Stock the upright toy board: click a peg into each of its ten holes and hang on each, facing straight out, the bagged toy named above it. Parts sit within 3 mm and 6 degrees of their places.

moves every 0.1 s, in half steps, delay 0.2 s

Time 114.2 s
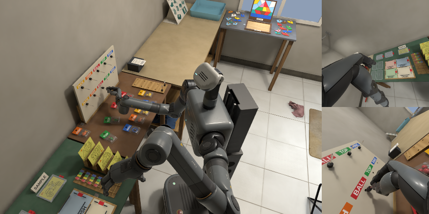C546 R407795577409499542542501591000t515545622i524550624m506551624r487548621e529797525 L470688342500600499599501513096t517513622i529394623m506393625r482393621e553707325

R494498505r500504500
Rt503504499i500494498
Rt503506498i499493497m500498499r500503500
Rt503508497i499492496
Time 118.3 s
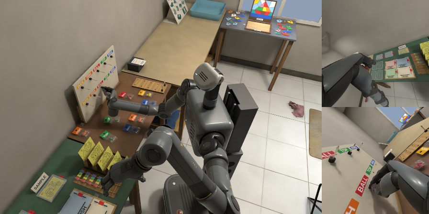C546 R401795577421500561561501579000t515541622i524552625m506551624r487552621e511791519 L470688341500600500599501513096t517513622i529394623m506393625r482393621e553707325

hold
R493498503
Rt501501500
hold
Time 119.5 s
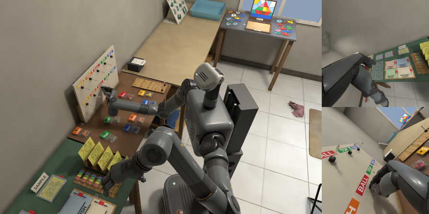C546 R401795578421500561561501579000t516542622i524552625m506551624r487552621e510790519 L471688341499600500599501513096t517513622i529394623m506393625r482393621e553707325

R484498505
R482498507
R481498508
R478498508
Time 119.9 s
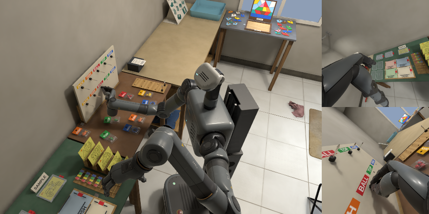C546 R400795578421501562562501579000t516542622i524552625m506551624r487552621e509789519 L471688341499600500599501513096t517513622i529394623m506393625r482393621e553707325

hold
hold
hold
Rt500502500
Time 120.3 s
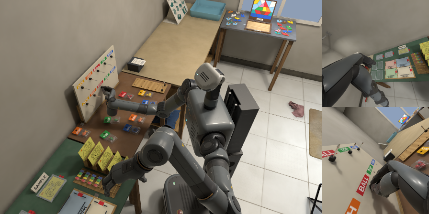C546 R400795578422501562562501578000t516541622i524552625m506551623r487552621e508789519 L471688341499600500599501513096t517513622i529394623m506393625r482393621e553707325

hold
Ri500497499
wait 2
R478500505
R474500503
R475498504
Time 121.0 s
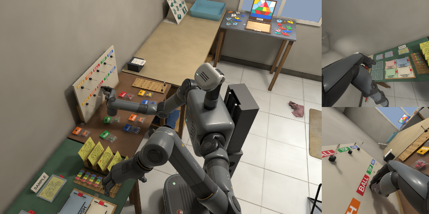C546 R400795578422501562562501578000t516542622i524553625m506551623r487552621e508789519 L471688341499600500599501513096t517513622i529394623m506393625r482393621e553707325

R477498506
R475498507i500495499
R473498509
hold
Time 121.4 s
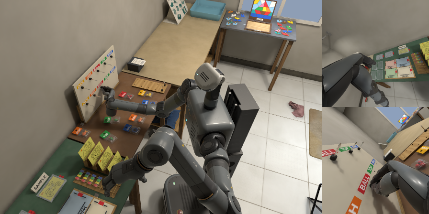C546 R399795578422501562562501578000t516542622i524554625m506552624r487552621e507788518 L472688341499600500599501513096t517513622i529394623m506393625r482393621e553707325

hold
Ri500496498
hold
hold
R483498508t500499500i500498499m500501500r500502500
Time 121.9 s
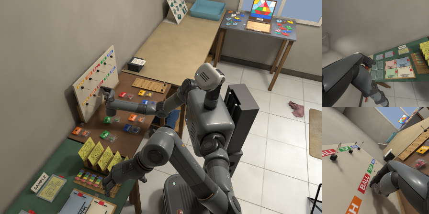C546 R399795578422500563563501578000t516542622i524553626m506552624r487552621e506788518 L472688341499600500599501513096t517513622i529394623m506393625r482393621e553707325

R492498506t500489501i501508500m500511501r499510501
R495498504t500478501i502518500m500517501r498522501
R498498504t500476501i502521500m500521501r498519500
R501500504i502522499m500518500r499511499
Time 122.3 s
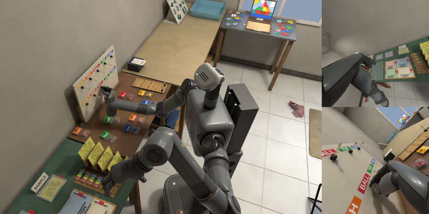C546 R399795578422500562562501578000t516540622i524554625m506553624r487554621e507789518 L471688341499600500599501513096t517513622i529394623m506393625r482393621e553707325

R505500503i501510499m500515499r499508499 L500498503
R505500503t501495500m500506500
R505500503t501498500
R508500501r500502500
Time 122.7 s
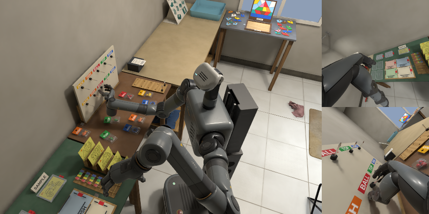C546 R399795578421500561561501579043t516518623i526578624m506576624r485573621e508789519 L470688342500600499599501513096t517513622i529394623m506393625r482393621e553707325

R512500498m500499500
R515500496 L503500497
R523498494
R537500488t500501500
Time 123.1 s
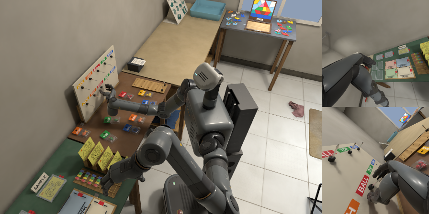C546 R401795579421500561561501579046t517516623i526578624m506578625r485577621e510790519 L470688342500600500599500513096t517513622i529394623m506393625r482393621e553707325

R550500485499502498500e550524498 L501500502
R570500495497510490500e557524503
R587500509494518477500e559518516
R594502527488524466500e551512518
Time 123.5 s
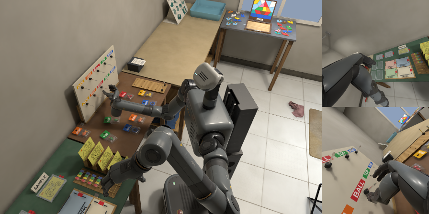C546 R408795576421501561561501579045t517516623i526578624m506578625r485577621e518795518 L470688341500600500599500513096t517513622i529394623m506393625r482393621e553707325

R594502543486530460500e536508510
R597504550482530455500e529508505
R600504553476526455500e529506505
R602502556470524457500e529504510
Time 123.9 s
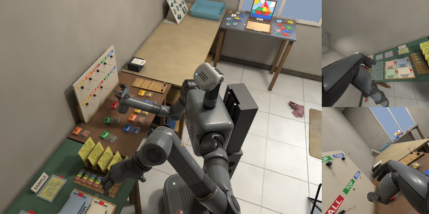C546 R429796582435523573573491568045t517516623i526578624m506578625r485577621e529798521 L471688342500600499599501513096t517513622i529394623m506393625r482393621e553707325

R603502558469520458500
R607502560466516458500
R607502560463514461500e520500509
R609504561460510463500
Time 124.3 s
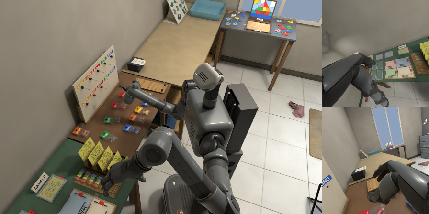C546 R452798593461556573579479558045t517516623i526578624m506578625r485577621e536799523 L470688341500600500599500513096t517513622i529394623m506393625r482393621e553707325

R611506564457504466500e519498518
R615504566456500468500e511500507
R615504566455496472500e503498507
R614508565456490477500e498496510
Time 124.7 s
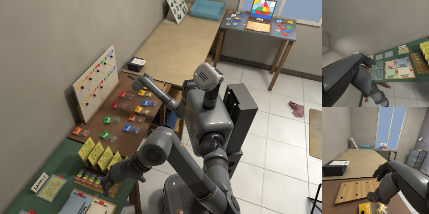C546 R477800606485583554576475560045t517516623i526578624m506578625r485577621e541799526 L470688341500600500599500513096t517513622i529394623m506393625r482393621e553707325

R614508565456488481500e485496510
R606514561459486484500e469494510
R585522555466486486500e463490512
R547532536481490492500e463492499
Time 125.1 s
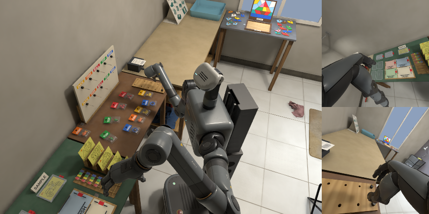C546 R503802619498598522568485572045t517516623i526578624m506578625r485577621e540798528 L471688342500600500599501513096t517513622i529394623m506393625r482393621e553707325

R508534517495496497500e466498484
R495524504e479500486
hold
hold
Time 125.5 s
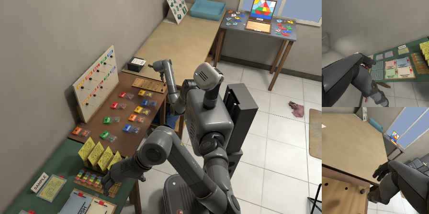C546 R514808627502600505562495578045t517516623i526578624m506578625r485577621e532796528 L471688342499600499599501513096t517513622i529394623m506393625r482393621e553707325

hold
hold
hold
hold
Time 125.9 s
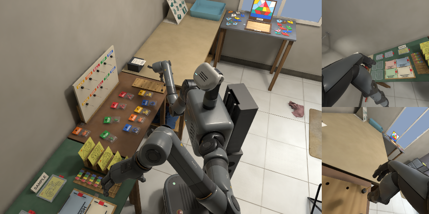C546 R514809627503600506562494578045t517516623i526578624m506578625r485577621e531797527 L471688342500600500599501513096t517513622i529394623m506393625r482393621e553707325

R498516501t500505500i500496500m500495500r500495500
R498534501
R498548501i500496500m500495500r500495500
R500554500t500504500i500496500m500495500r500495500
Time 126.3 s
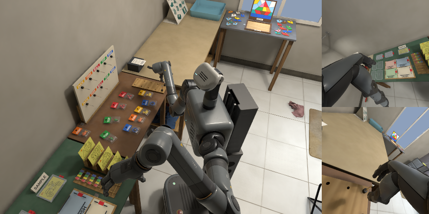C546 R514812627503600506562494578041t517518623i526576624m506575625r485575621e532797527 L470688341500600500599500513096t517513622i529394623m506393625r482393621e553707325

R500548500i500496500m500495500r500495500
R500536500t500503500i500496500m500495500r500495500
R502522499t500504500i500496500m500495500r500495500
R502512499t500504500i500496500m500495500r500495500
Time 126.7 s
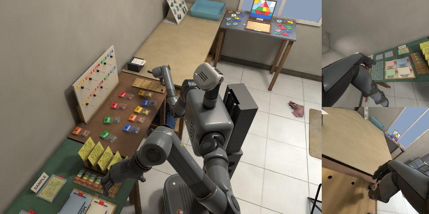C546 R513822627503600506562494578031t517523623i526571624m506569625r485569621e533798524 L470688342500600500599500513096t517513622i529394623m506393625r482393621e553707325

R501506502t500504500i500496500m500495500r500495500
Rt500504500i500496500m500495500r500495500
R500498500t500504500i500496500m500495500r500495500
Rt500504500i500496500m500495500r500495500
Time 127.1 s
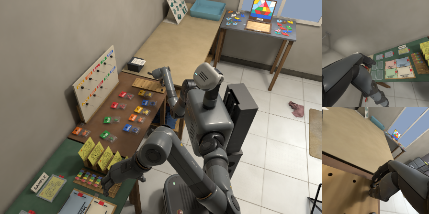C546 R514825627503600506562494578022t517527623i525566624m506563625r486563621e533798523 L470688342500600500599500513096t517513622i529394623m506393625r482393621e553707325

Rt500504500i500496500m500495500r500495500
R500500500t500504500i500496500m500495500r500495500
Rt500504500i500496500m500495500r500495500
Rt500501500i500496500m500499499r500495500
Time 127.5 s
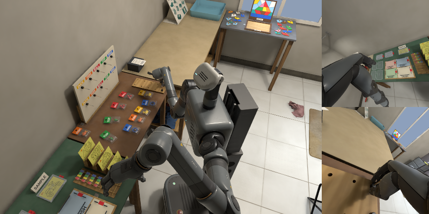C546 R514824627503600506562494578012t517531624i525562624m506558625r487557621e533798523 L470688342500600500599500513096t517513622i529394623m506393625r482393621e553707325

Rt500499500i500498500m500500499
Rt500506498m500497498
Rt501511497i500497499m500496499
hold
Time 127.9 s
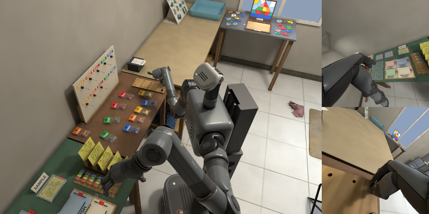C546 R514824627503600506562494578010t517531624i525559625m506557625r487552621e533798523 L470688342500600500599501513096t517513622i529394623m506393625r482393621e553707325

R500498500i500496498m500496499
R500490500i500495498m500495498
R500478500
R503450497
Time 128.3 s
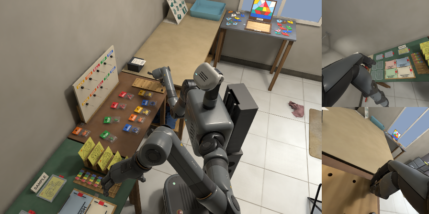C546 R514824627503600506562494578007t517534623i525560625m506556625r487552621e533798523 L470688342500600500599500513096t517513622i529394623m506393625r482393621e553707325

R502428493503500500500
R478434482518504506500
R447452473534508514500
R424472466544508519500t501510497i500494498
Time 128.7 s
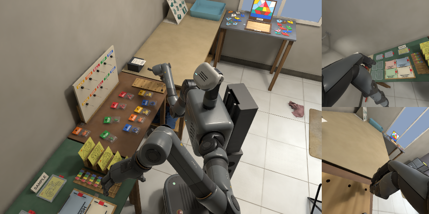C546 R513812626502600509563492578007t517534623i525559624m506556625r487552621e532798524 L471688342500600499599501513096t517513622i529394623m506393625r482393621e553707325

R413484465548508521500t501511497m500495498
R410488465549504525500t501512497i499493498e512508442
R410488465548500528500e539510469
R413490465545496533500t501510497e555512494
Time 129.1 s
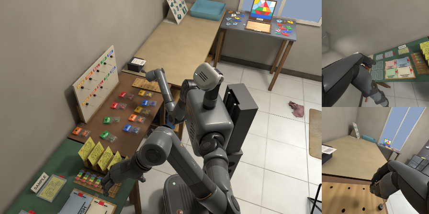C546 R496806620490591541569477568007t517534623i525559624m506556625r487552621e530799512 L470689341500600499599500513096t517513622i529394623m506393625r482393621e553707325

R410492465542492536500t501509497i500494498e557508513
R408492466539488538500t501510497e549504529
R407492467537486539500t501512496i499493497e542500543
R408492469531480542500e536496554
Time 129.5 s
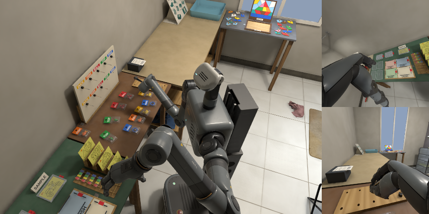C546 R478803614471571565573472563007t517534623i525559625m506556625r487552621e540801509 L471688341500600500599500513096t517513622i529394623m506393625r482393621e553707325

R408490469527476543500t501511497i500494498e526490561
R408490472522472544500t501512496i499493498e514486566
R406490473517468543500e499488547
R405490471510464541500e485492525
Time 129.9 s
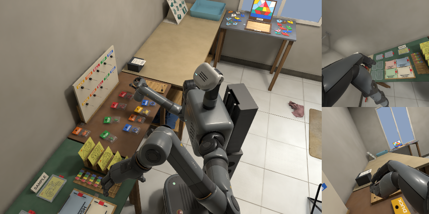C546 R454800607441536572571480568007t517534623i525559624m506556625r487552621e547800520 L470688342500600500599500513096t517513622i529394623m506393625r482393621e553707325

R403488473504462540500m500494497
R404488477500460538500
R408488485496462534500
R422490499496476521500
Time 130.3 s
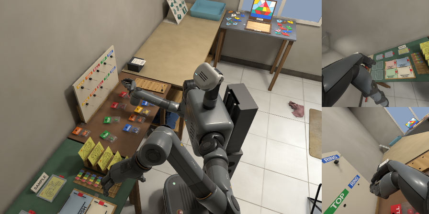C546 R432797600417509555554494584006t517535623i525559625m506556625r487551621e544798527 L470688342500600500599501513096t517513622i529394623m506393625r482393621e553707325

R434492510
R447496514
R463498515
R482498509t500509497i500494498m500495498
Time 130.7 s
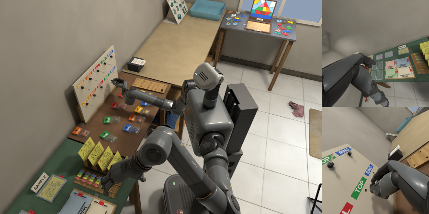C546 R415795600409499542542501591006t517535623i525559625m506556625r487551621e534796531 L470688342499600499599501513096t517513622i529394623m506393625r482393621e553707325

R495498504t500507498i500495498m500496498
hold
hold
Rt501508498
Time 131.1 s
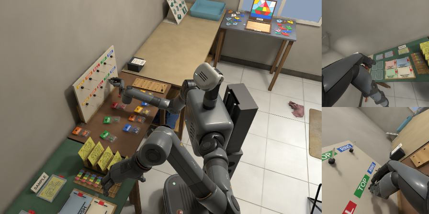C546 R412795601409499542542501591007t517534623i525559624m506556625r487551621e529794531 L470688342500600499599500513096t517513622i529394623m506393625r482393621e553707325

hold
hold
R494500502
R488500504
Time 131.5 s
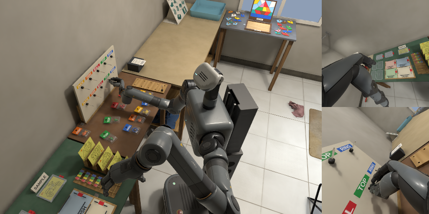C546 R412795601409499542542501591007t517534623i525559624m506555625r487551621e529794531 L470688342500600500599500513096t517513622i529394623m506393625r482393621e553707325

R487500506
R488500504
R494496502
R497494500
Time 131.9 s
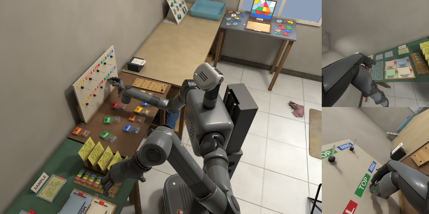C546 R409795602409499542542501591007t517534624i525559624m506555625r487551621e527793532 L470688342500600500599500513096t517513622i529394623m506393625r482393621e553707325

R496496498t501510497
R495500497t501512497i500495499
R495502497t501513496i500494498m500496499
R496504498
